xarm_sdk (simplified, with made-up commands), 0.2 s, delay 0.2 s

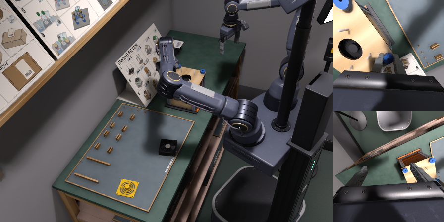R 362 -106 327, 0 0 -100, 0 100 0, 110. L 548 155 176, 0 1 -100, 35 94 1, 26. Base. Camera -480 1140 1345, 53 -49 -70, -72 -69 -7
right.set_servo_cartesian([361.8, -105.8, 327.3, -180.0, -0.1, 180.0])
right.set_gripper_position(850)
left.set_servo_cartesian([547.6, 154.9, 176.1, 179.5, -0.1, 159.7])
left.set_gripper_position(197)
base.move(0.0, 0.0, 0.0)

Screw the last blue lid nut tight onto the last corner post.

right.set_servo_cartesian([361.7, -105.5, 327.7, -180.0, -0.1, 180.0])
left.set_servo_cartesian([548.5, 156.2, 175.4, 180.0, -0.5, 112.0])
left.set_gripper_position(0)
base.move(-0.1, 0.0, 0.0)
